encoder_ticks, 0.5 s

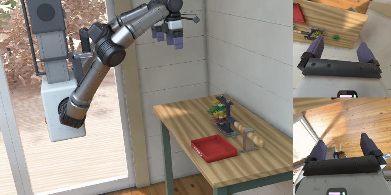R joints 151 22 -144 45 -38 115 -172, 520 -339 555, 0 0 -100, 0 -100 0, 94. L joints 141 4 -133 40 148 -110 26, 570 125 508, 0 0 -100, 0 100 0, 94. Torso joints 533. Base. Camera 60 -1821 868, 19 92 -33, 97 -24 -10
3763,2298,407,2560,1621,3357,87,94,3647,2096,531,2502,3730,800,2342,94,533,0,0,2048

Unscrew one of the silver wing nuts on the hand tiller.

3761,2296,407,2555,1621,3358,85,94,3645,2094,531,2495,3729,797,2339,94,533,55,0,2024
